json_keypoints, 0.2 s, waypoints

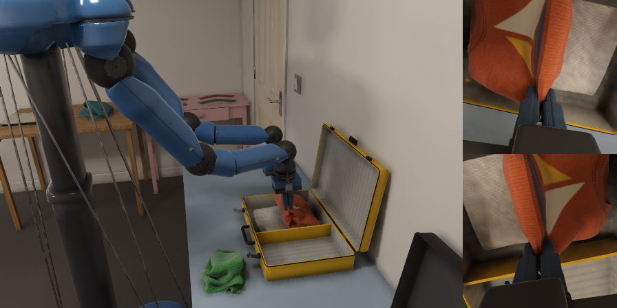R 599 -44 118, 9 6 -99, 99 -7 8, 8. L 607 82 118, 8 -8 -99, -99 7 -8, 8. Base. Camera 163 -1127 831, 19 90 -40, 97 -23 -4
{"right": {"points": [588.7, -51.1, 237.1, 585.1, -42.6, 116.6, 613.3, -44.8, 119.0]}, "left": {"points": [597.5, 90.9, 237.2, 592.7, 82.5, 116.7, 620.6, 80.6, 119.0]}, "base": [0.0, 0.0, 0.000]}

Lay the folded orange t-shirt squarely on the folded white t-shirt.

{"right": {"points": [576.9, -50.6, 226.7, 574.6, -42.2, 106.4, 600.1, -44.1, 108.5]}, "left": {"points": [584.9, 91.9, 226.8, 581.4, 83.5, 106.5, 606.5, 81.8, 108.5]}}
